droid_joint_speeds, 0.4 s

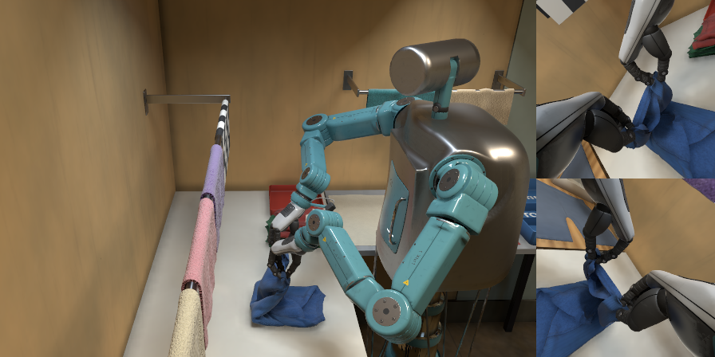R joints 73 31 -96 117 32 -68 70, 417 -33 173, 0 0 -100, 89 46 0, 0, tips 16 42 122, 21 57 125, 4 54 123. L joints 39 35 -56 123 25 -80 42, 416 91 174, 0 0 -100, -91 42 0, 0, tips 15 -42 123, 22 -56 125, 5 -56 124. Torso joints 389. Base. Camera 453 1142 986, 1 -89 -45, -100 -1 0

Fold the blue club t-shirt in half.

[-0.14, 0.01, -0.05, 0.08, -0.13, -0.05, 0.09, 1.00, 0.000, 0.000, 0.000, 0.000, 0.000, 0.000, 0.000, 0.000, 0.000, -0.16, 0.04, -0.07, 0.08, -0.13, 0.03, 0.07, 1.00, 0.000, 0.000, 0.000, 0.000, 0.000, 0.000, 0.000, 0.000, 0.000, 0.000, 0.000, 0.000, 0.000]
